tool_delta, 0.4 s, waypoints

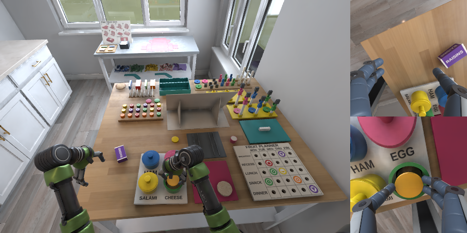R -10 752 331, 0 100 -1, 98 0 -18, 54, tips 0 -36 145, 12 35 147, -12 35 147. L -368 694 344, 0 100 0, 39 0 92, 103, tips 0 60 145, 12 -60 146, -12 -59 146. Base. Camera 1691, 0 71 70, 100 0 0

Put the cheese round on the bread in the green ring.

R500500501500500500509t500495500i500505500m500505500 L500500500500500500499t500500500i500500500m500500500 B500500500
